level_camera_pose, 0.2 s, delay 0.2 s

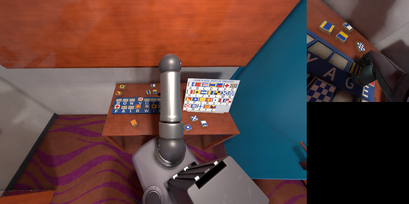R 134 801 630, 1 100 1, -1 -1 100, 23, tips 15 20 124, 15 72 125, 6 45 63, -10 43 56, -22 42 51. Base. Camera 832, 0 81 59, 100 0 0
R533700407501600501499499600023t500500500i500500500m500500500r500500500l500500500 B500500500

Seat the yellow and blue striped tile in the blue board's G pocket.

R534700407500600501499499600009t499500500i500500501r500499500l501500500
